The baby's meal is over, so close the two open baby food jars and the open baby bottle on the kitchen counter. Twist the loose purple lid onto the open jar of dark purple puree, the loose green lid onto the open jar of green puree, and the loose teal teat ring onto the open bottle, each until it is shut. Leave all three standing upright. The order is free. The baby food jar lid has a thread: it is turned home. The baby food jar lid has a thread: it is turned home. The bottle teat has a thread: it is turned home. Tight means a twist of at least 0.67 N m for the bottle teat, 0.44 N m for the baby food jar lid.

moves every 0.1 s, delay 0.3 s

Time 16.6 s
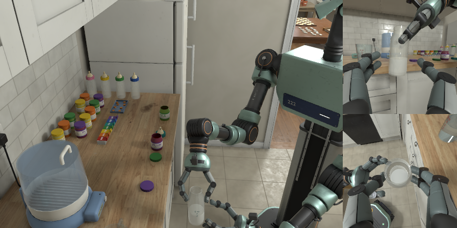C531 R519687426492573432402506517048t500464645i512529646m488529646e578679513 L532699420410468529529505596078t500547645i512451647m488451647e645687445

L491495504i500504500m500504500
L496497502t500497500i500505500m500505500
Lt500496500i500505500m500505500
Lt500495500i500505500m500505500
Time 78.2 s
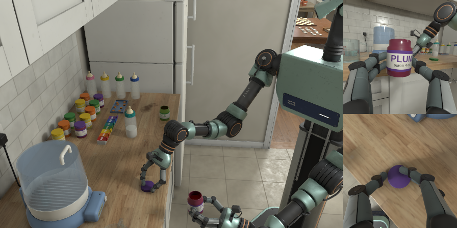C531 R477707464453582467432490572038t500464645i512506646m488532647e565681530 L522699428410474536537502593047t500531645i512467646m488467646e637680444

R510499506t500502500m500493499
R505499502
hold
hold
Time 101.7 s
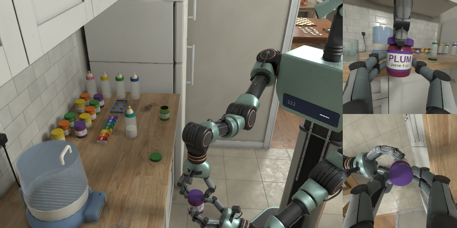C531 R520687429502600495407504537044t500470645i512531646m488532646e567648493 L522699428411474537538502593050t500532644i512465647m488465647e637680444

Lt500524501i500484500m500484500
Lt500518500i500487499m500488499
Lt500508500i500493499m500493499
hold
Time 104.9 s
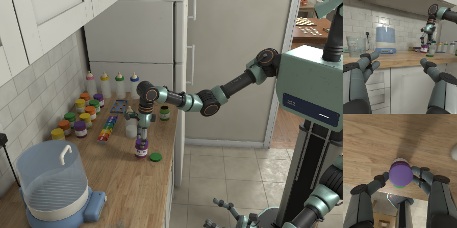C531 R466689510487599495489504599044t500470645i512531646m488531646e541662546 L535703423410474536537502593089t500554645i512448647m488448646e648688445

R496507508501507497500
R501507503
R503505500
R502503500
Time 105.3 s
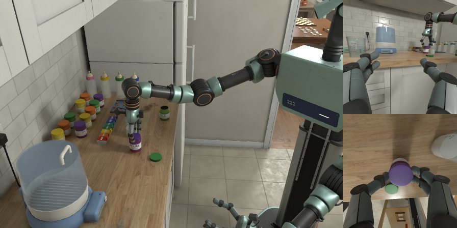C531 R458692522500600499515501599044t500470645i512531646m488531646e534649545 L535703423410474536537502593089t500554645i512448647m488448646e648688445

hold
hold
hold
hold
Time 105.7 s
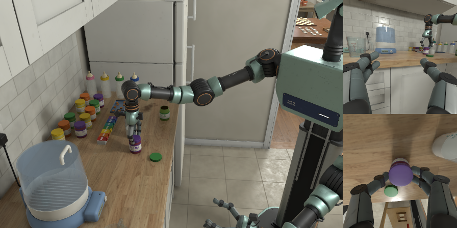C531 R458694522500600500516500599044t500470645i512531646m488531646e534648545 L535703423410474536537502593089t500554645i512448647m488448646e648688445

hold
Rt500513497i500489498m500489498
Rt500501500i500499500m500499500
Rt500499500i500501500m500501500
Rt500498500i500503500m500503500
Rt500498500i500504500m500504500
R502499500t500493500i500507500m500507500
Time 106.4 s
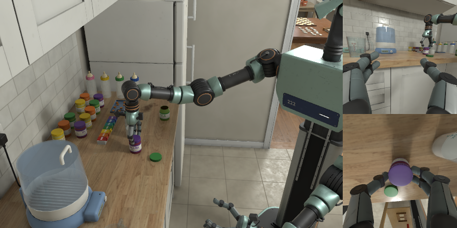C531 R458694522500600500516500599047t500468645i512531646m488532646e534648545 L535703423410474536537502593089t500554645i512448647m488448646e648688445

Rt500490500i500508500m500507500
Rt500493500i500506500
Ri500503500
hold
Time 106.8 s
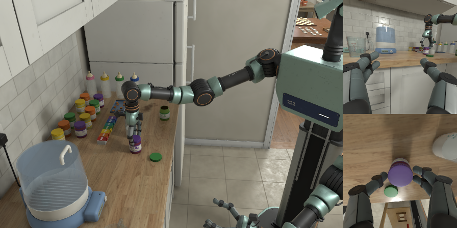C531 R458695522500600500516500599057t500463645i512537647m488537646e534649545 L535703423410474536537502593089t500554645i512448647m488448646e648688445

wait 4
R503498499
hold
hold
hold
R502497500 L502498500
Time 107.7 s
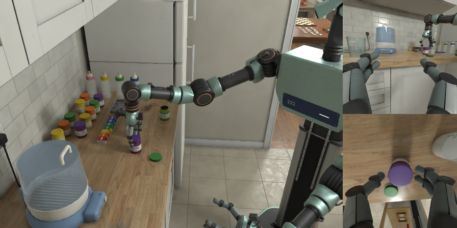C531 R458694522500600500516500599066t500458645i512541646m488541646e534649545 L535703423410474536537502593089t500554645i512448647m488448646e648688445

R502493500e499490497 L502493500e498492498
R502486500e499483497 L502487500e498485498
R502480500e499478497 L502480500e497479497
R503474500e499475497 L502475500e499478499
R502470500e499473497 L502470500e500478501
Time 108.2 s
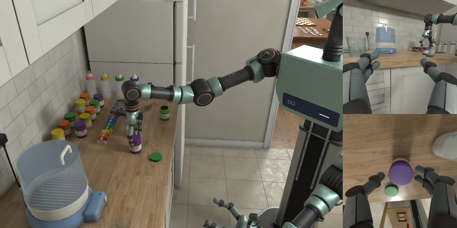C531 R458694522500600500516500599066t500458645i512541646m488541646e534648545 L535702423410474536537502593089t500554645i512448647m488448646e648687445

R502473500e499474497 L502473501e499478500
R502474500e499474497 L501474501e498476499
R503477500e499475497 L501477500e498476498
R502477500e499475497 L501477500e498476498
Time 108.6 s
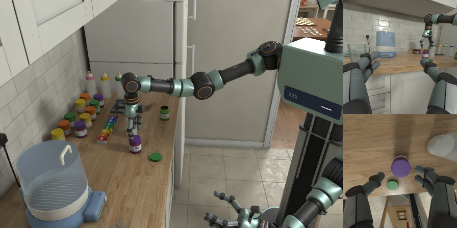C531 R458684522500600500516500599066t500458645i512541646m488541646e534639545 L535692423410474536537502593089t500554645i512448647m488448646e649679445

R502478500e499476497 L502478500e498477498
R503478500e499476498 L502478500e498477498
R503477500e499476498 L502477500e498476498
R503475501e499475497 L502476500e498476498
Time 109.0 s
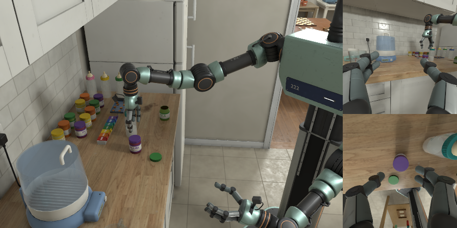C531 R458674522500600500516500599066t500458645i512541646m488541646e534629545 L535683423410474536537502593089t500554645i512448647m488448646e649670446

R502476501e499474497 L502476500e498476498
R502477500e499474497 L502477500e498476497
R502480500e500476497 L502481500e497475496
R503486500e500481497 L502486500e496478495
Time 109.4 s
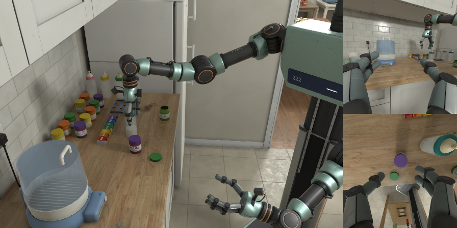C531 R458665522500600500516500599066t500458645i512541646m488541646e534620545 L535673423410474536537502593089t500554645i512448647m488448646e649660446

R503493500
hold
hold
hold
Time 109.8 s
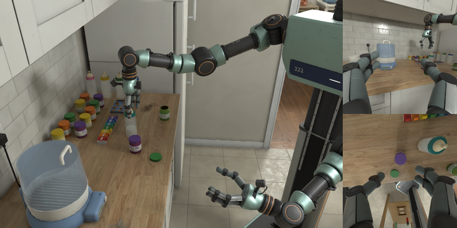C531 R458657522500600500516500599066t500458645i512541646m488541646e534612545 L535666423410474536537502593089t500554645i512448647m488448646e648651445

hold
R504499504501497501500t500497500i500503500m500503500 L506507499498497499500
R508502508501492502500t500489500i500512500m500512500 L511517497497494498500
R513506515502484505500t500489500 L513523497497493498500
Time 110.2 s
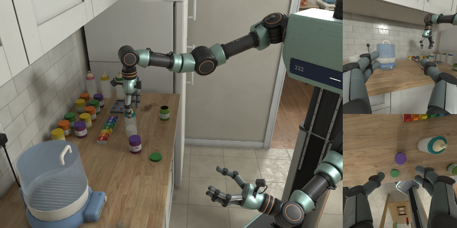C531 R458657522500600500516500599066t500458645i512541646m488541646e534611545 L535666423410474536537502593089t500554645i512448647m488448646e648650445

R518508522503478507500 L512519497497493499500
R522511528505471509500 L508512499
R525514533507465510500 L504504500499498499500
R526514533509463509500 L501499500
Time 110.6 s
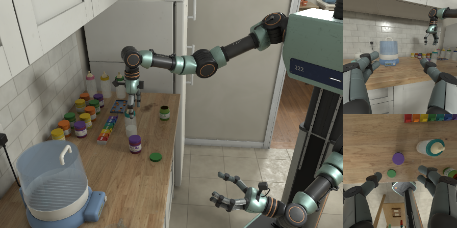C531 R460659525496600501504499600083t500449645i512549647m488549647e536618550 L538672422408477531531504595089t500554645i512448647m488448646e651652447

R527514533511462508500
R526514533514462507500
R526515533517461506500
R526515534520459505500
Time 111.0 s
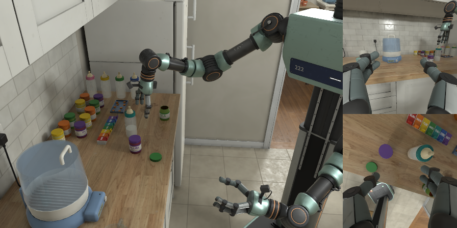C531 R469665538481598506459487590088t500447645i512552647m488552646e547631572 L539676421406479527527506596089t500554645i512448647m488448646e653653448

R526515534522459504500
R527515534525458502500
R527515534528457499500
R526515534531458497500
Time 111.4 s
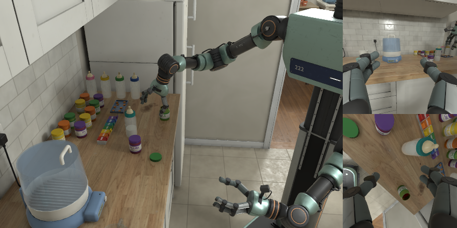C531 R479671552466593514420464548089t500447645i512552647m488552646e557627598 L539676421406479527527505596089t500554645i512448647m488448646e653653448

R525516533533460495500
R526516533533464494500
R526515533532469493500
R523512530527477494500
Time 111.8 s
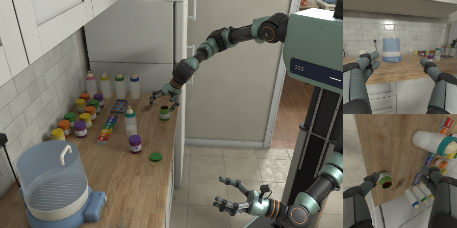C531 R489677566454585524412459477089t500447645i512552647m488552646e561609615 L539676421406479527527506596089t500554645i512448647m488448646e653653447

R520510526521485496500
R515507519514492498500
R510504512508497499500 L502499500
R505501506504499500500
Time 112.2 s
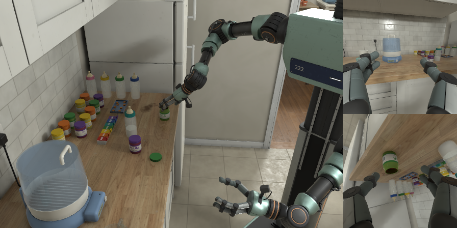C531 R499685580446574539434491425089t500447645i512552647m488552646e564602620 L539676421406479527527506596089t500554645i512448647m488448646e653653447

hold
hold
hold
hold
